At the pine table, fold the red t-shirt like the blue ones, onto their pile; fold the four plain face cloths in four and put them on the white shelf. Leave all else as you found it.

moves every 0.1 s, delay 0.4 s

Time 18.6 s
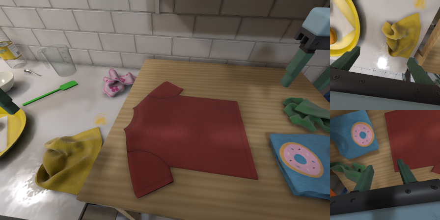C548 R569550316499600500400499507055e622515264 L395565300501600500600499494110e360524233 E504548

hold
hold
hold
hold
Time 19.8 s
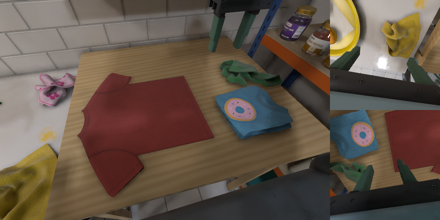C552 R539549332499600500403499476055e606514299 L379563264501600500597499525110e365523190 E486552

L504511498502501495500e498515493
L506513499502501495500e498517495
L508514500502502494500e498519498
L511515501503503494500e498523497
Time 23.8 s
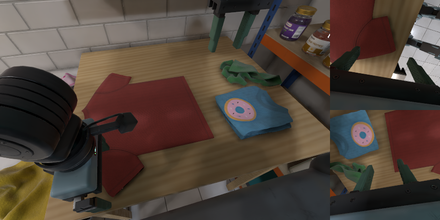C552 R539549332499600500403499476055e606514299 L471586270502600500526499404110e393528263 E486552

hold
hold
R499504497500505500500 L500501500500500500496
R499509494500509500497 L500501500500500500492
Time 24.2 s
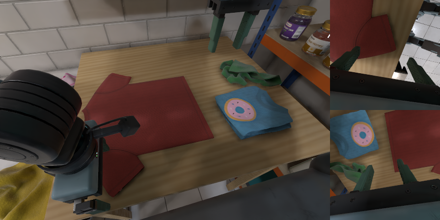C552 R539549332499600500403499476055e606514299 L471586269500600500525500403110e394528263 E486552

R499511493500511500500 L500501500
R499511493500512500500 L500501500500500500495
R499512492500513500500 L500502500
R499513491500513500500 L500502500500500500495
R498513491500513500500
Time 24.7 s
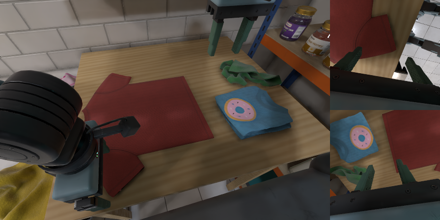C552 R539551331500600500401500485052e606515299 L471587269500600500525500403102e394528263 E486552

R498513491500514500497 L500501500500500500495e499496499
R498514491500515500500 L500502500
R498515490500516500497 L500502500500500500493
R498516489500517500500e504501498 L501502500
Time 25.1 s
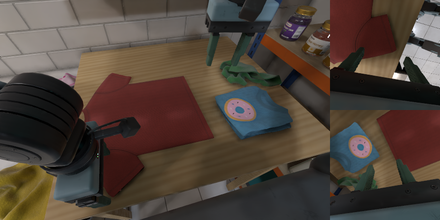C552 R538557327500600500400500504052e608516298 L471587269500600500525500403092e394528263 E486552

R498516489500517501500e503501498 L500502500500500500494
R498517489500518500500e503502499 L500502500
R498517489500518500497 L500502500500500500494
R498517489500518500500 L500502500
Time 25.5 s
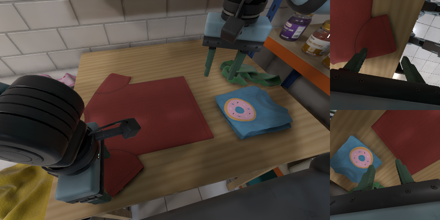C552 R537563323500600500404500527048e609518298 L471588269500600500525500403080e394528263 E486552

R498517488500518500500 L500502499500500500493
R498517488500518500500 L500502499
R498516489500517501497 L500502500500500500495
R498516490500517501500 L500502501
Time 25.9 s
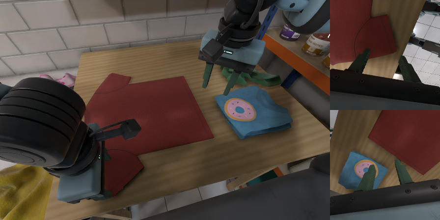C552 R536570318500600500415500552045e611518298 L471589269500600500525500403068e394528263 E486552

R498516490499517500500e499501501 L500502500500500500495
R498515490499516500500e498500501 L500502500
R498513491500515500500e499501501 L500502500500500500495
R499513491500513500500
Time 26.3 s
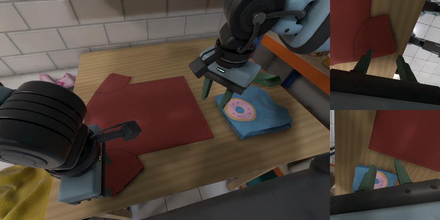C552 R535578313500600501431499573042e611520298 L471590269500600500525500403056e394529264 E486552

R499513491500513500497 L500501500500500500496
R499512492500512500500 L500501500
R498511493500512500500 L500502500500499500496
R498510493500511500500
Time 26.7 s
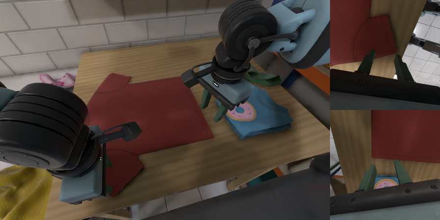C552 R535584309500600500451500587042e611521299 L471591269500600500525500403046e394529264 E486552

R499509493500510500500 L500501500
R499506496500507500500
hold
R500500500
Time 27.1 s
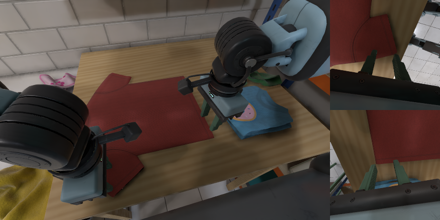C552 R534589306500600500468500595039e610522299 L471591269500600500526500403038e394529264 E486552

hold
R500501500500500500497 L500501500
R501504500 L500504501
R501508500500499500496 L501508501
R501511500 L502511502
R501513500500500500500e501502501 L502513502
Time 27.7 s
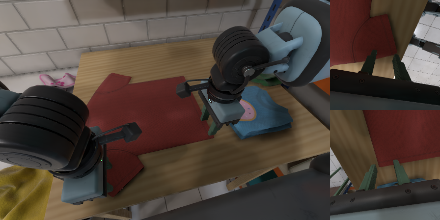C552 R534591304500600500475500597039e610523300 L471591269500600500526500403038e394530264 E486552

R501514500 L501513501
R500514500 L501513500
R500512500 L500512500
R500510500500500500497 L500509500
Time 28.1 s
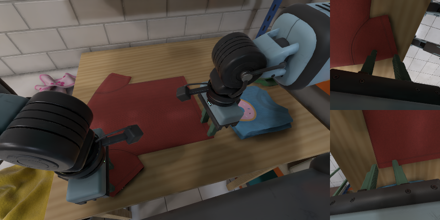C552 R534594304500600500475500597034e610525300 L471594270500600500526500403038e395532265 E486552

R500506500500500500497 L500505500
hold
hold
hold
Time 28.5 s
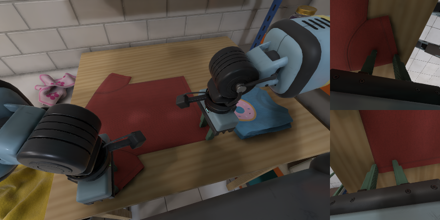C552 R534600304500600500475500597034e609527301 L472600270500600500526500403038e395535266 E486552

L500505500500501500500
hold
L499505500500500500500
hold
hold
